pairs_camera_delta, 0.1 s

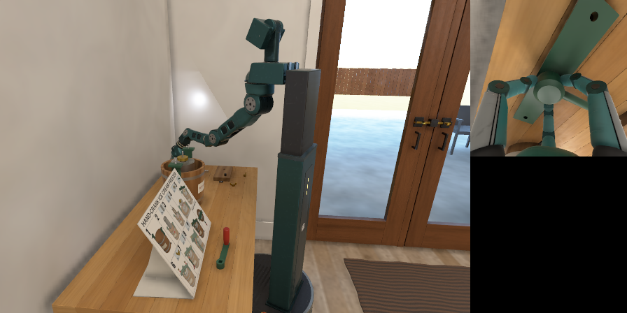R -347 82 1783, -1 94 33, 100 3 -6, 43, tips 0 -30 152, 27 15 152, -25 14 152. Base. Camera 710, 1 -94 -33

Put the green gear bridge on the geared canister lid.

position x=+0 y=-1 z=+0 rotation rx=+0.0 ry=+0.0 rz=+0.1 grip=-15 thumb thumb_x=+0 thumb_y=+25 thumb_z=-12 index index_x=-30 index_y=-18 index_z=-18 middle middle_x=+29 middle_y=-17 middle_z=-17 | base forward=+0 left=+0 turn_left=+0.0
